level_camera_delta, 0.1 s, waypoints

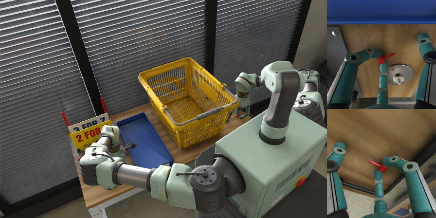R 346 1040 1063, 0 100 0, 91 -1 42, 58, tips 0 -82 146, 15 2 145, -14 0 144. L -298 1039 746, 0 100 0, 82 0 -57, 58, tips 0 82 147, 14 -1 144, -15 -2 145. Base. Camera 1054, -6 67 74, 100 8 0

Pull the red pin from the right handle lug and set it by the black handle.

R500499500500500500486t500500500i484498493m515500493 L500499500500499500486t500500500i484501492m516502493 B500500500
